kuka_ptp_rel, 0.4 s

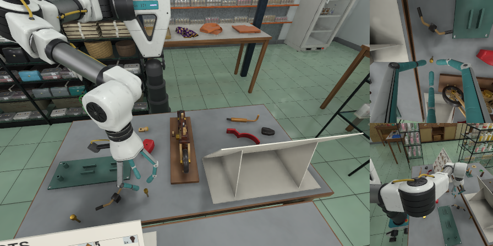R joints 96 21 -112 82 93 -64 -87, 692 -57 908, 12 7 -99, -84 53 -7, 32, tips 0 -23 199, 20 11 199, -19 11 199. Torso joints 394. Base. Camera 961 45 1411, -71 10 -69, 14 99 0

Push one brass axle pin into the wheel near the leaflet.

PTP_REL {A1 -3.27, A2 -1.86, A3 -1.34, A4 -3.52, A5 -1.22, A6 2.74, A7 -0.82}
GRIP(32.3)
SET_torso({t1 1.9})
